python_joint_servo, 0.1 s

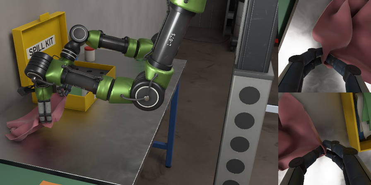R joints -24 18 86 30 -75 119, 579 51 128, 15 -1 -99, -15 -99 -2, 0, tips 0 -6 146, 12 4 148, -12 4 147. L joints 8 10 94 38 -89 113, 554 223 106, 0 -1 -100, 46 -89 1, 0, tips 0 6 145, 12 -7 147, -12 -9 146. Torso joints 725. Base. Camera -25 1137 713, 23 -87 -43, -96 -27 4
right.servo_j([-0.423, 0.317, 1.498, 0.528, -1.304, 2.082])
right.gripper.move(0.000)
right.move_thumb(0.000, -0.006, 0.146)
right.move_index(0.012, 0.004, 0.148)
right.move_middle(-0.012, 0.004, 0.147)
left.servo_j([0.147, 0.172, 1.643, 0.659, -1.549, 1.976])
left.gripper.move(0.000)
left.move_thumb(0.000, 0.006, 0.145)
left.move_index(0.012, -0.007, 0.147)
left.move_middle(-0.012, -0.009, 0.146)
torso.move(0.725)
base.move(0.000, 0.000, 0.000)

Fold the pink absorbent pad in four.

right.servo_j([-0.441, 0.267, 1.643, 0.480, -1.364, 2.241])
right.move_thumb(0.000, 0.021, 0.129)
right.move_index(0.012, -0.018, 0.135)
right.move_middle(-0.012, -0.018, 0.135)
left.servo_j([0.162, 0.124, 1.781, 0.651, -1.604, 2.054])
left.move_thumb(0.000, -0.020, 0.129)
left.move_index(0.012, 0.013, 0.136)
left.move_middle(-0.012, 0.011, 0.137)
